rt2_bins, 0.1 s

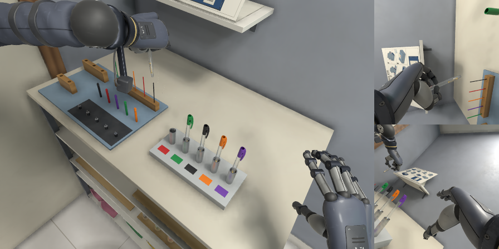R 542 -254 179, 68 60 -42, 31 28 91, 96, tips 15 -12 123, 21 106 124, 4 106 125, -13 107 122, -28 104 102. L 592 204 262, 46 61 -65, -85 52 -10, 0, tips 17 -36 106, 19 -53 108, 7 -45 64, -10 -42 58, -22 -41 52. Base. Camera 214 -182 553, 58 38 -72, 61 -79 8

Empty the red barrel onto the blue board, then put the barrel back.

0 128 128 128 128 128 128 0 128 128 128 128 128 128 128 128 128 128 128 128 128 128 128 130 135 127 123 135 140 254 128 128 128 128 128 128 128 128 128 128 128 128 128 128 128 128 128 128
